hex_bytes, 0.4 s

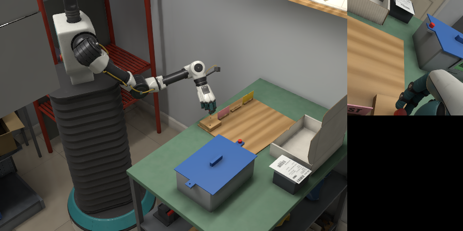R 122 1375 1746, 7 100 1, 34 -1 -94, 10, tips 15 33 125, 24 59 126, 6 58 125, -10 40 61, -21 40 55. Base. Camera 2321, -3 63 78, 100 5 0

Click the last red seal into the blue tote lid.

661ACA5EC6CEB168F7FFF8028297EE7FA7E47F48027ED7F380180D7E17FB8107DF800800800
